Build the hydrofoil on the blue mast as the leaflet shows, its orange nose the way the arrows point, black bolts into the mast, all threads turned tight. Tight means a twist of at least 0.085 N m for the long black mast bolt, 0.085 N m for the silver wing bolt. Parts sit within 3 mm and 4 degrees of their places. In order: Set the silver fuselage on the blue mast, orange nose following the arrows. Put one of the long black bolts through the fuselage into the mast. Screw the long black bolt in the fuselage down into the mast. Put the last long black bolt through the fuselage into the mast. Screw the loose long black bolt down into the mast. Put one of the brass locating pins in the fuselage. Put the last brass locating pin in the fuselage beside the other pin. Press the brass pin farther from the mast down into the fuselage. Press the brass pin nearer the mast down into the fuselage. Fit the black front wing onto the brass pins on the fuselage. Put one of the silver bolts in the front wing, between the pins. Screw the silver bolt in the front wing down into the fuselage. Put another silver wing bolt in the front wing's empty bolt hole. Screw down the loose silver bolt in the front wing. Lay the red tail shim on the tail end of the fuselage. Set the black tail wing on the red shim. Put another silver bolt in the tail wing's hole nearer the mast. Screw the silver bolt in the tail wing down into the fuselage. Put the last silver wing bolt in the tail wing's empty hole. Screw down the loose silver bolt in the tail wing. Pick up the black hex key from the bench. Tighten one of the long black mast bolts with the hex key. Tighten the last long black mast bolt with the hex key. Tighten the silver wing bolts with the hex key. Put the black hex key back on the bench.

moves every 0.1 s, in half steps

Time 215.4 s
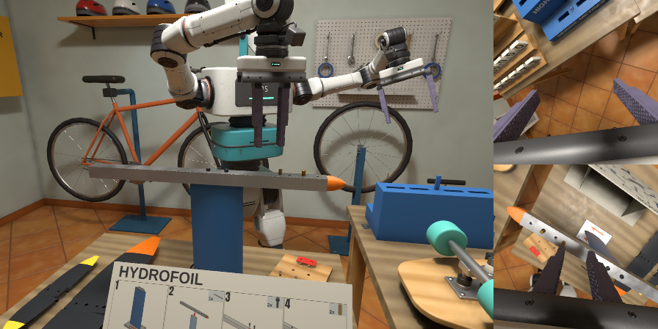C516 R510533404501600502403501476049e452480447 L636529500522594474419533548128e631496586

R393524482507522498540
R388544483508522500540
R392550486508522500540
R393552491508518500531
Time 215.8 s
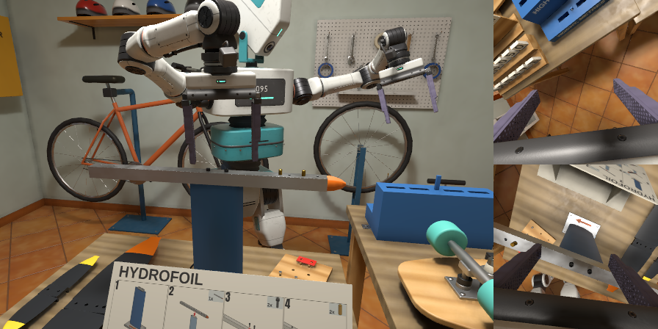C516 R486542401502600507400503493126e433485447 L636529499522594474419533548128e631496586

R390550494508516502500
R390548498508514502500
R391548503508512500500
R390548509508510500500
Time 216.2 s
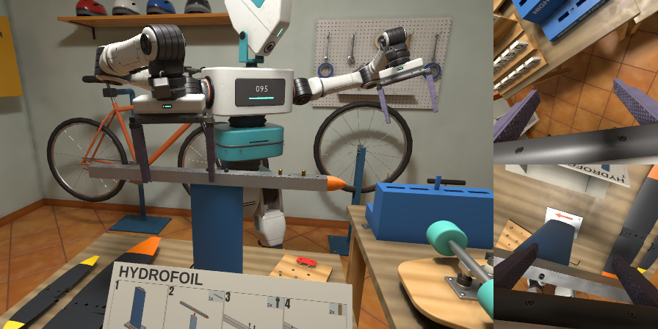C516 R462553401503599513400503503128e416492450 L636529499522594474419533548128e631496586

R390548513510508501500
R392550515510508501500
R393550518508506500500e445524532
R393552520508504502500
